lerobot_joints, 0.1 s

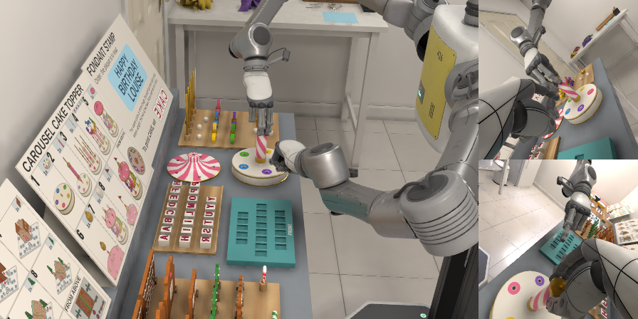R joints 95 57 -109 103 -41 36 113, 522 -70 1038, -1 -1 -100, -12 99 -1, 21, tips 15 29 134, 26 66 135, 7 67 135, -11 47 60. L joints 51 78 -86 133 -14 -10 69, 474 120 1010, 30 -34 -89, -29 86 -42, 0, tips 27 -85 102, 31 -119 131, 5 -44 70, -10 -41 63. Torso joints 786. Base. Camera 560 1313 1768, 1 -86 -51, -100 -3 3
{"right_j1.pos": 94.6, "right_j2.pos": 57.4, "right_j3.pos": -109.0, "right_j4.pos": 102.8, "right_j5.pos": -41.2, "right_j6.pos": 35.7, "right_j7.pos": 113.5, "right_grip.pos": 20, "right_thumb_x.pos": 15.1, "right_thumb_y.pos": 29.4, "right_thumb_z.pos": 134.3, "right_index_x.pos": 26.0, "right_index_y.pos": 66.1, "right_index_z.pos": 135.3, "right_middle_x.pos": 6.5, "right_middle_y.pos": 66.9, "right_middle_z.pos": 134.7, "right_ring_x.pos": -10.8, "right_ring_y.pos": 46.9, "right_ring_z.pos": 60.4, "left_j1.pos": 51.3, "left_j2.pos": 77.7, "left_j3.pos": -86.1, "left_j4.pos": 132.8, "left_j5.pos": -13.9, "left_j6.pos": -9.5, "left_j7.pos": 68.7, "left_grip.pos": 0, "left_thumb_x.pos": 27.2, "left_thumb_y.pos": -85.2, "left_thumb_z.pos": 102.2, "left_index_x.pos": 30.8, "left_index_y.pos": -119.1, "left_index_z.pos": 131.1, "left_middle_x.pos": 5.3, "left_middle_y.pos": -43.6, "left_middle_z.pos": 70.3, "left_ring_x.pos": -10.5, "left_ring_y.pos": -40.9, "left_ring_z.pos": 63.3, "t1.pos": 786.3, "forward.pos": 0.0, "left.pos": 0.0, "turn_left.pos": 0.0}

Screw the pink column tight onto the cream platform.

{"right_j1.pos": 107.3, "right_j2.pos": 56.9, "right_j3.pos": -125.7, "right_j4.pos": 111.5, "right_j5.pos": -47.5, "right_j6.pos": 12.3, "right_j7.pos": 142.6, "right_grip.pos": 6, "right_thumb_x.pos": 15.2, "right_thumb_y.pos": 39.8, "right_thumb_z.pos": 132.1, "right_index_x.pos": 24.8, "right_index_y.pos": 60.6, "right_index_z.pos": 133.7, "right_middle_x.pos": 6.1, "right_middle_y.pos": 62.4, "right_middle_z.pos": 133.2, "right_ring_x.pos": -10.8, "right_ring_y.pos": 47.0, "right_ring_z.pos": 60.4, "left_j1.pos": 51.1, "left_j2.pos": 77.6, "left_j3.pos": -86.0, "left_j4.pos": 132.6, "left_j5.pos": -14.0, "left_j6.pos": -9.4, "left_j7.pos": 68.7, "left_grip.pos": 0, "left_thumb_x.pos": 27.3, "left_thumb_y.pos": -85.0, "left_thumb_z.pos": 102.5, "left_index_x.pos": 31.6, "left_index_y.pos": -119.8, "left_index_z.pos": 131.2, "left_middle_x.pos": 5.5, "left_middle_y.pos": -43.5, "left_middle_z.pos": 69.8, "left_ring_x.pos": -10.5, "left_ring_y.pos": -41.0, "left_ring_z.pos": 63.3, "t1.pos": 787.2, "forward.pos": 0.1, "left.pos": 0.0, "turn_left.pos": 0.0}
